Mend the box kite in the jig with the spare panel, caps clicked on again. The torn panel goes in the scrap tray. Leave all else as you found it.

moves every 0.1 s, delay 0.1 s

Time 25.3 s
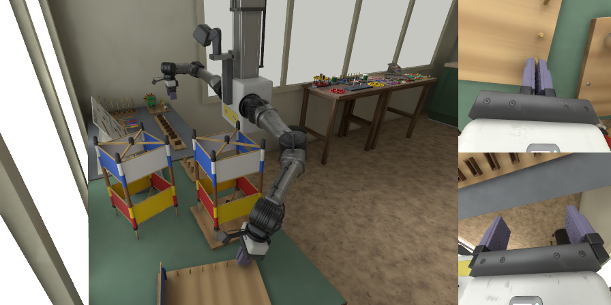C529 R406625661500600500462500593094e441595733 L507666377467594494482500598005e556611454

L497500502500514501500
L497500503500516500500
L496500503500516500500
L496500503500515500500
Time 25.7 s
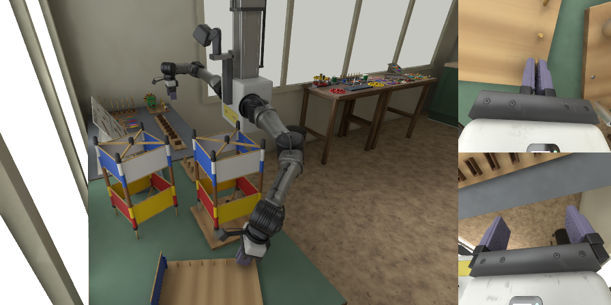C529 R406625661500600500462500593094e441595733 L507666378466594499497500600006e553611453

L497500503500515501500
L498500502500513501500
L498500502500510500500
L498500502500508500500
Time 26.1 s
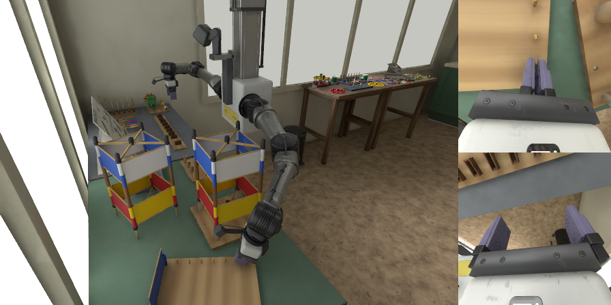C529 R406625661500600500462500593094e441595733 L505666379467594506518500598005e549612452

L499500501500505501500
L500500500500503500500
L500500500500501500500
hold
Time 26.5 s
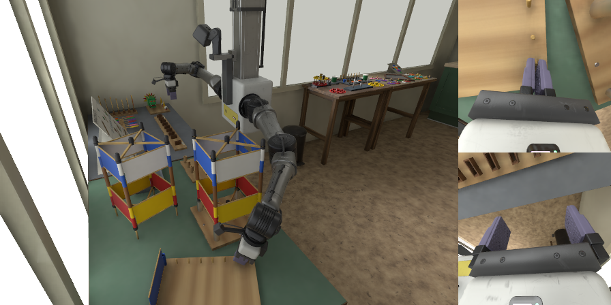C529 R406625661500600500462500593094e441595733 L505666379467594508525500597005e546613452

hold
L500500500500500500523
hold
hold
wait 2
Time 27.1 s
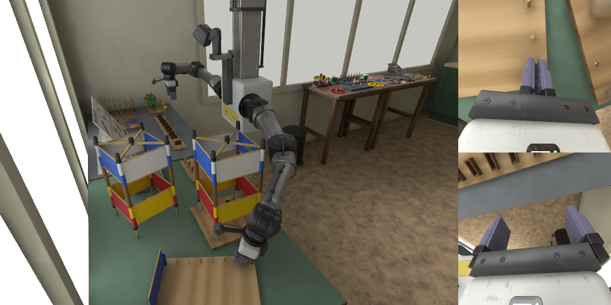C529 R406625661500600500462500593094e441595733 L505666379467594508525500597005e546613452

hold
hold
hold
L500500500500499501500
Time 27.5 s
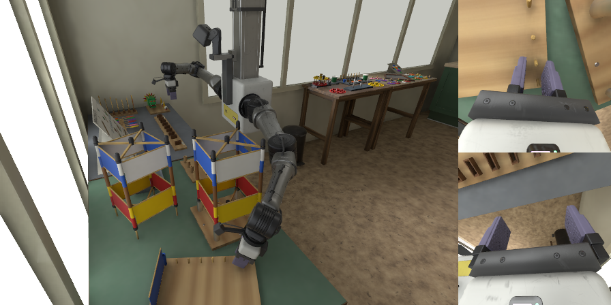C529 R406625661500600500462500593094e441595733 L505666379467594508525500597028e546613452

L500500500501497502500
L501500501501493503500
L501500501500489505500
L502500501501487506500
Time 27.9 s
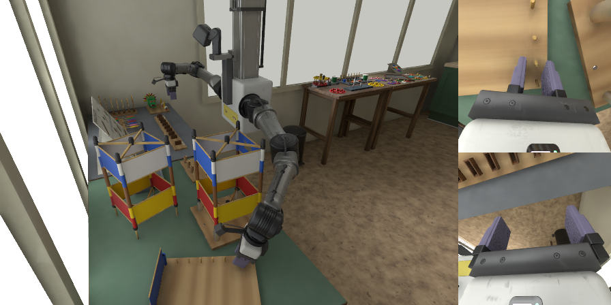C529 R406625661500600500462500593094e441595733 L505666379463593507518500598028e548613452

L502500501501486507500
L500500500501488506500
L501500500500492504500
L500500500500495502500
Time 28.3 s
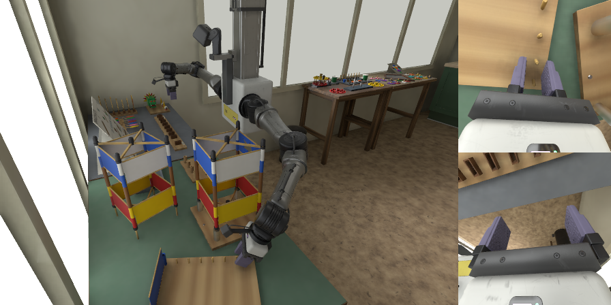C529 R406625661500600500462500593094e441595733 L506666379454589500500500600028e557612454

L500500500500498501500
hold
hold
L500500500500500500472
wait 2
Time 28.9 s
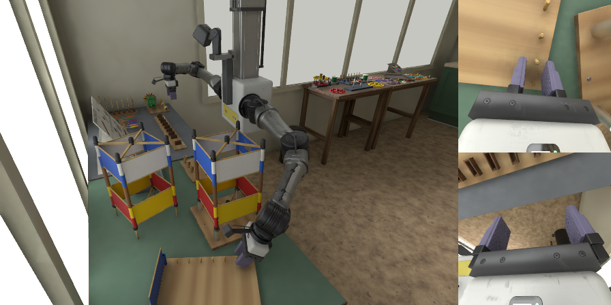C529 R406625661500600500462500593094e441595733 L506666379453588499497500600028e558611454

hold
hold
hold
hold
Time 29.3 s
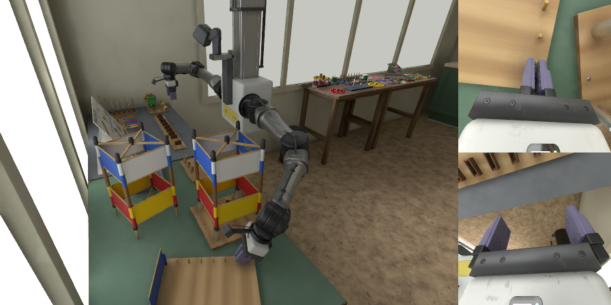C529 R406625661500600500462500593094e441595733 L506666379453588499497500600005e559611454

hold
L500500500500502500500
L500500500500505500500
L499500500500508500500
L498500500500511500500
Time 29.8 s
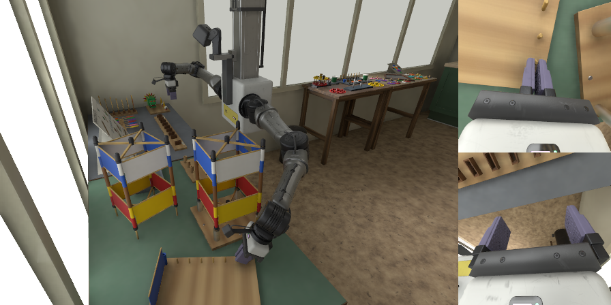C529 R406625661500600500462500593094e441595733 L506666379453588500500500600005e558612454

L497500501500514501500
L496500502500515501500
L496500501500513500500
L497500501500511500500
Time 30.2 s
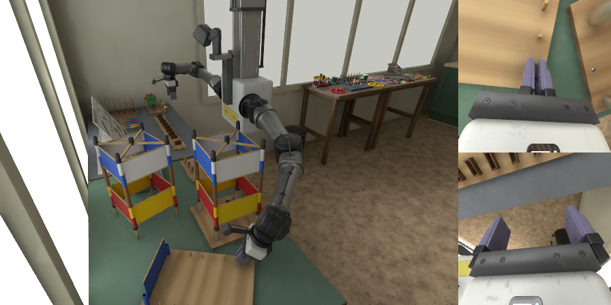C529 R406625661500600500462500593094e441595733 L505666379454588508516500599006e552613453

L498500501500508500500
hold
hold
hold
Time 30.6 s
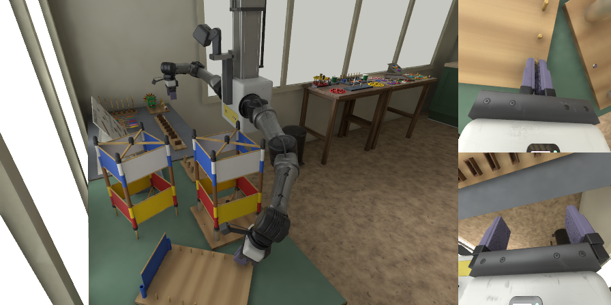C529 R406625661500600500462500593094e441595733 L505666379455588511523500597005e547614452

L500500501500501501527
hold
hold
L500500501501501500500
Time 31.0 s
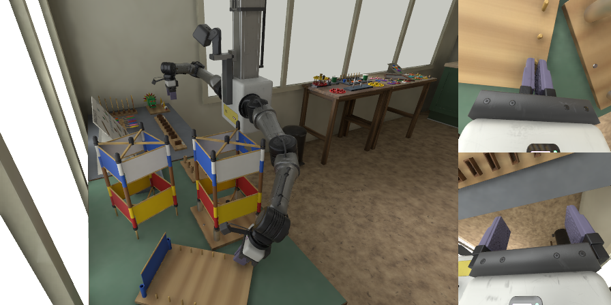C529 R406625661500600500462500593094e441595733 L505666379454588511524500597010e548614452

hold
hold
hold
hold
L500496500
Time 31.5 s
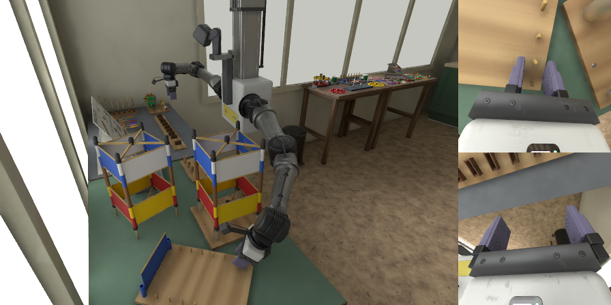C529 R406625661500600500462500593094e441595733 L505666379454588512525500597032e547614452

L500489499500498500500
L500484499500496500500
L500482499500496500500
L500486500500497500500
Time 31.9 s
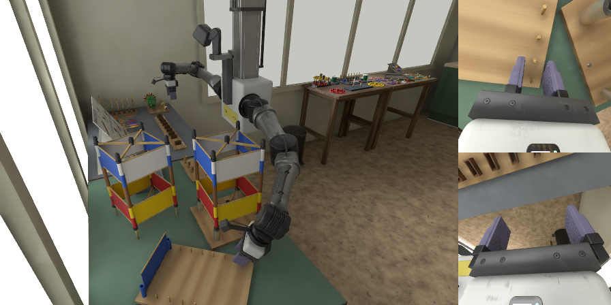C529 R406625661500600500462500593094e441595733 L505663379454588511523500597032e549613452

hold
hold
hold
R500499500 L500499500
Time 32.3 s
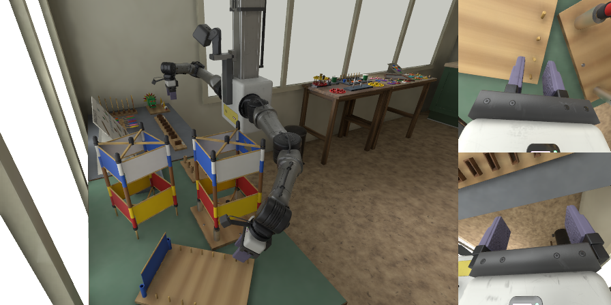C529 R406625661500600500462500593094e441595733 L505658379454588509519500598032e550611453

R500496500e500496500 L500496500e501495500
R500491500e500491500 L500491500e501490500
R500487500e500486500 L500486500e500486500
R500483500e500482500 L500482500e500483500
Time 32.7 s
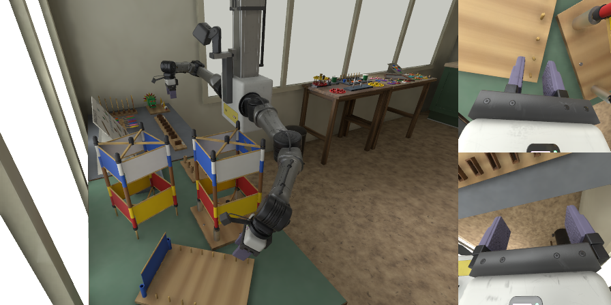C529 R406623661500600500462500593094e442593733 L505657379454588509519500598032e551609453

R500479500e500479500 L500479500e500480500
R500475500e499478499 L500476500e501478500
R500474500e499478499 L500475500e501478500
R500477500e500479500 L500477499e500479500
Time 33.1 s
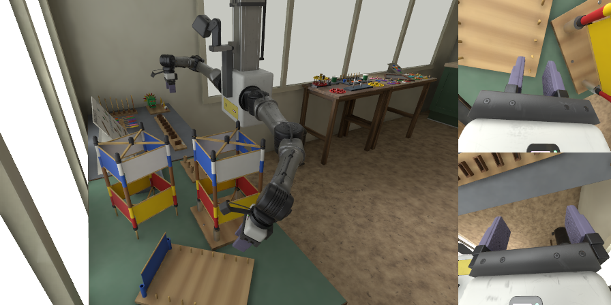C529 R406612661500600500462500593094e441585733 L505646379454588509519500598032e551601453

R500481500e500481500 L500481500e500481500
R500481500e500481500 L499481500e500481500
R500481500e500481500 L500482500e501481500
R500483499e500482500 L500483500e500482500
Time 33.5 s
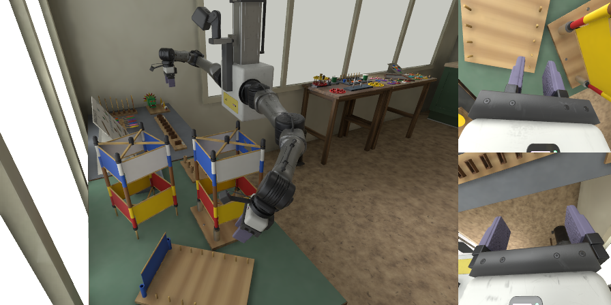C529 R406603661500600500462500593094e441576733 L505637379454588509519500598032e551593453

R500484499e500483500 L500483500e501483500
R500486500e500485500 L500485500e500485500
R500486500e500486500 L500486500e500485501
R500485500e500485500 L500486500e500485501
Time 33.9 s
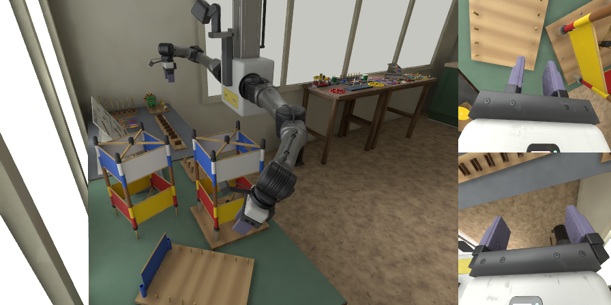C529 R406597661500600500462500593094e441569732 L505630379454588509519500598032e551585453

R500484500e500485500 L500484500e500485500
R500486500e500486501 L500486500e500486500
R500485500e500484501 L500485500e500485500
R500481500e500481500 L500481500e500481500
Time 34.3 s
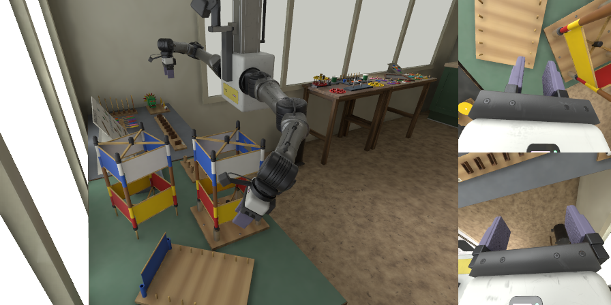C529 R406591661500600500462500593094e441563732 L505625379454588509519500598032e551579453

R500481500e500481500 L500481500e500481500
R500482500e500482500 L500482499e500482500
R500482500e500482500 L500482500e500482500
R500482500e500482500 L500482500e501482500
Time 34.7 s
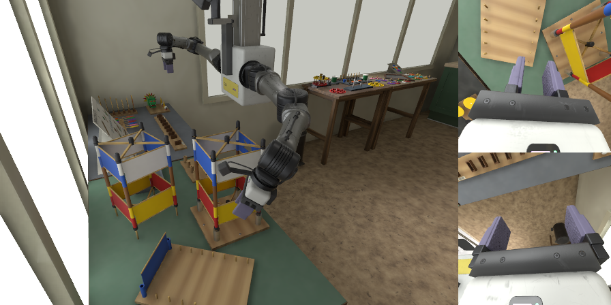C529 R406582661500600500462500593094e441555732 L505616379454588509519500598032e551571453

R500484500e500484500 L500484500e501483500
R500485500e500485500 L500484500e500484501
R500484500e500484500 L500484500e501485500
R500485500e500485500 L500486500e500486500
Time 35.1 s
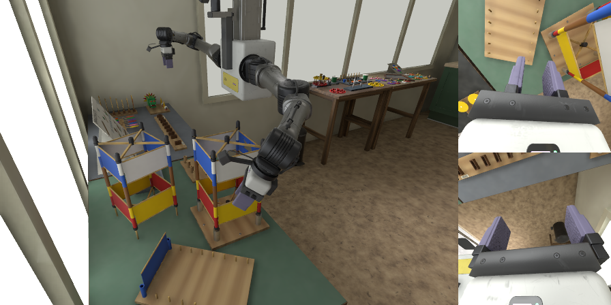C529 R406576661500600500462500593094e441548732 L505610379454588509519500598032e551564453

R500486500e500485500 L500486500e500486500
R500486500e500485501 L500485500e500485500
R500482500e500482500 L500482500e500482500
R500481500e500482500 L500481500e500481500
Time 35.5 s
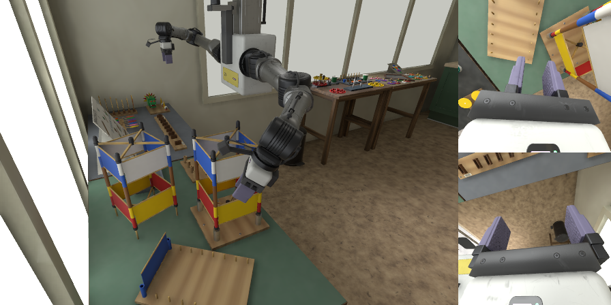C529 R406570661500600500462500593094e441541732 L505603379454588509519500598032e551558453

R500483500e500483500 L499483500e500483500
R500484500e500484500 L500484500e501484500
R500485500e500485500 L500486500e500485500
R500489500e500486501 L500489500e500486500
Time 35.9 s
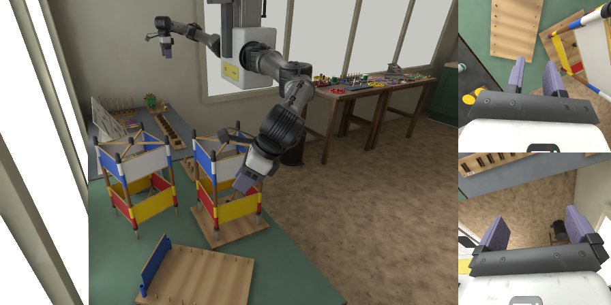C529 R406562661500600500462500593094e441534732 L505596379454588509519500598032e551550453

R500494500e500490501 L500494500e500489500
hold
hold
hold
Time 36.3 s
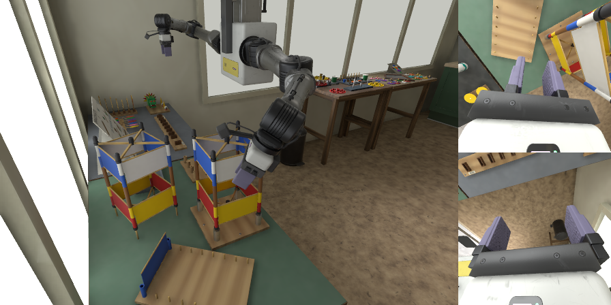C529 R406559661500600500462500593094e441529733 L505593379454588509519500598032e551546453

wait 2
B500500501
B500500507
B500500515
B500500524
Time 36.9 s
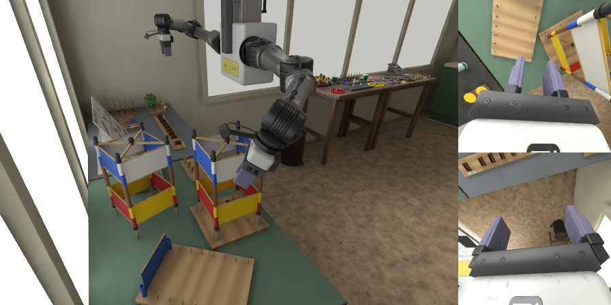C529 R406559661500600500462500593094e440530732 L505593379454588509519500598032e552546453

B500500531
B500500539
B500500547
B500500554
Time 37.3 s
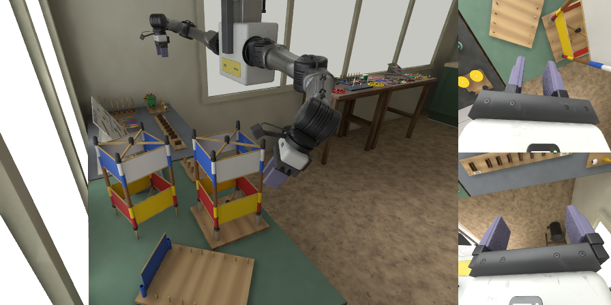C529 R401559650500600500454500589094e429530724 L526593379453588505510500600032e565546456

B500500560
B500500565
B500500571
B500500575
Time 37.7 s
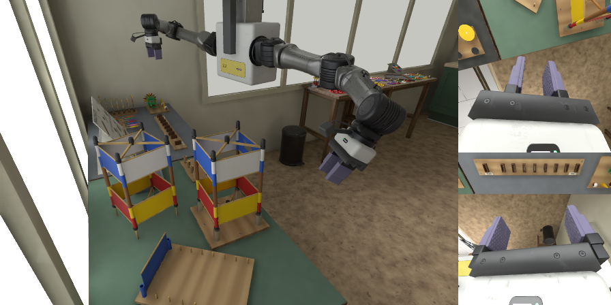C529 R395559628500600500439500579094e410530706 L565593383453588497492500600032e590546466

B500500579
B500500581
B500500583
B500500584
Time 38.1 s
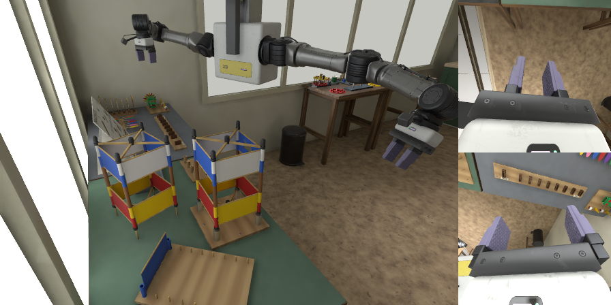C529 R392559598500600500422500563094e389530678 L615593399455588486469500595032e620546485

B500500584
B500500582
B500500581
B500500579
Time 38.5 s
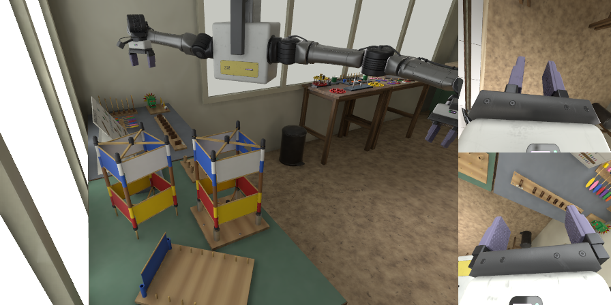C529 R397559570500600500410500545094e374529642 L658593424459588476449500586032e646546513

B500500576
B500500572
B500500566
B500500561
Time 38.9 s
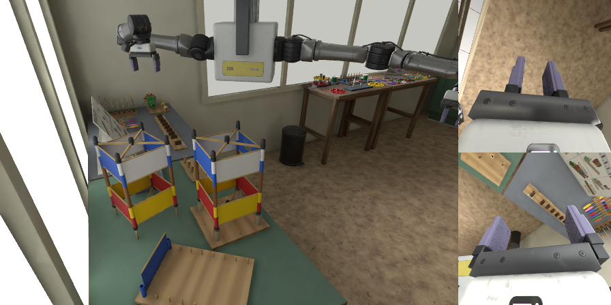C529 R410559539500600500402500520094e369529608 L699593465467588467429500570032e663546544

B500500555
B500500548
B500500540
B500500533
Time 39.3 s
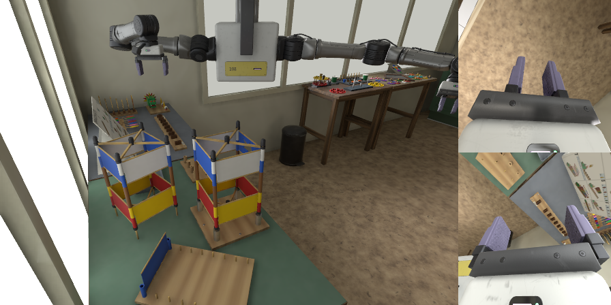C529 R422559521500600500400500503094e371529582 L720593497473588462418500557032e671546569

B500500526
B500500517
B500500509
hold
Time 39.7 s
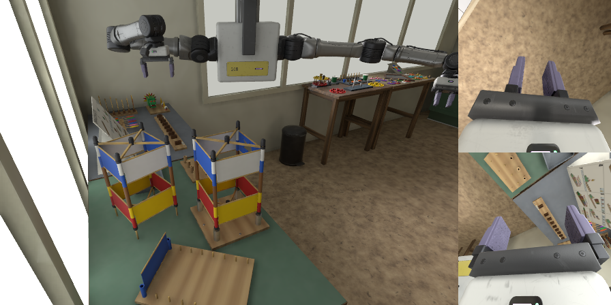C529 R429559513500600500400500495094e373530570 L728593513476588459414500551032e673546581

hold
hold
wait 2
R501500500
R504499499500501498500
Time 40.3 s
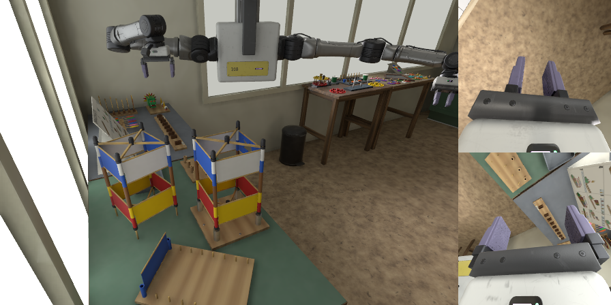C529 R429559513500600500400500495094e373530569 L728593514476588459414500550032e674546581

R509498497501503495500
R514497496502506491500
R520496494502509487500
R527493492503511484500
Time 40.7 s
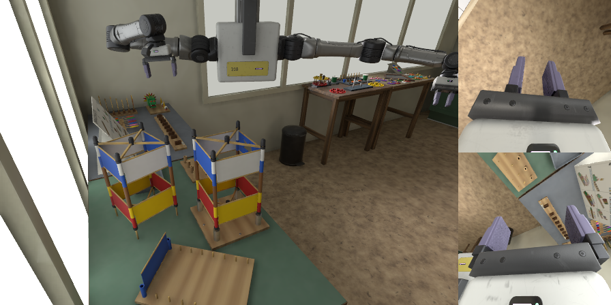C529 R432558512505600501400505498094e374528568 L728593514476588460414500550032e673546581

R532489490505514481500
R537484488507517477500
R541479486509520474500e506489489
R544473482512523472500e507486488
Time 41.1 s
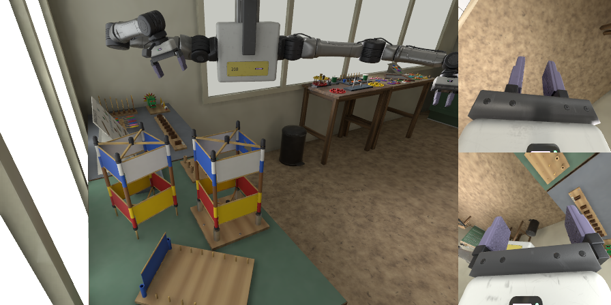C529 R444555508530595503406529517094e375526564 L728593514476588460414500550032e673546581

R545466477516526470500
R544460472519528468500
R542454466522530466500
R537450459526532465500e510489483
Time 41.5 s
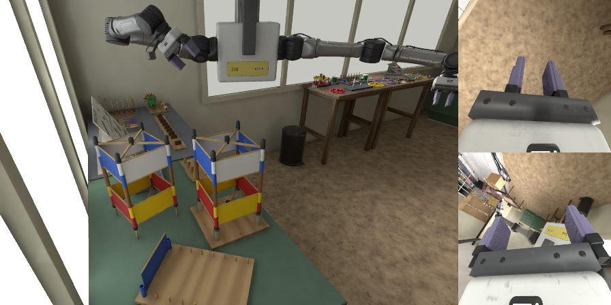C529 R465540498572569501444557560094e379520558 L728593514476588460414500550032e674546581

R530447452530533464500e512488482
R522448446533533463500e513489481
R514451441535532462500e513492480
R506456438537531463500e514492480
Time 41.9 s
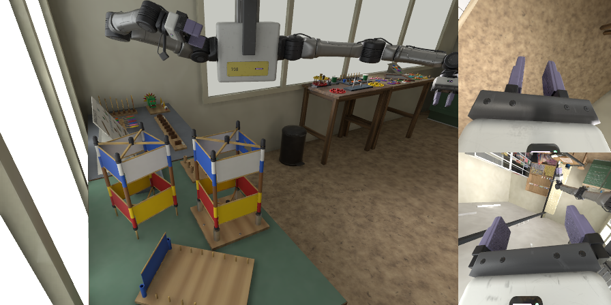C529 R478518478594528481508535593094e384515550 L728593514476588460414500550032e673546581

R498465436538530463500e514494480
R491473436538530463500
R485483439538528463500
R482493443537527464500
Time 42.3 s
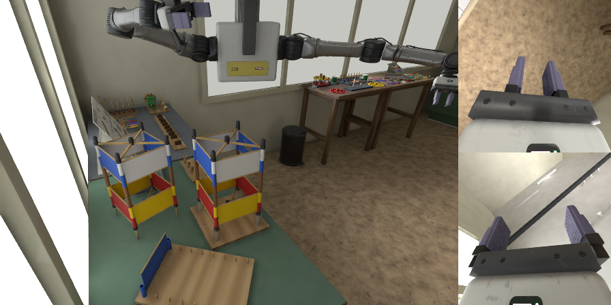C529 R478503451584498446550467580094e390512541 L728593514476588460414500550032e673545581

R480502448536526466500
R481510456533524469500
R482515463530522471500e513501485
R484519470528520474500e512502486
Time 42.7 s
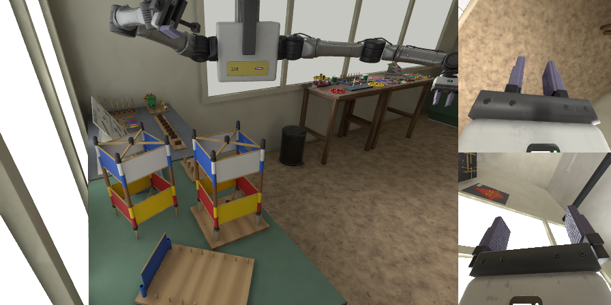C529 R470503429557498418540413530094e396510533 L728593514476588460414500550032e673545581

R486521477525518478500
R489520483521516481500
R492518487517514485500
R494515491514511488500
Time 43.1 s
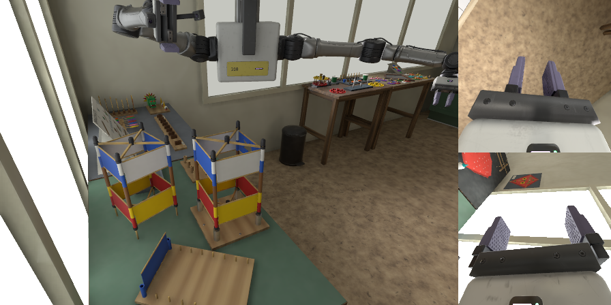C529 R464511419535515407509401488094e401511528 L728593514476588460414500550032e673546581

R496511495510507492500
R497507498506504495500
R499503499
hold
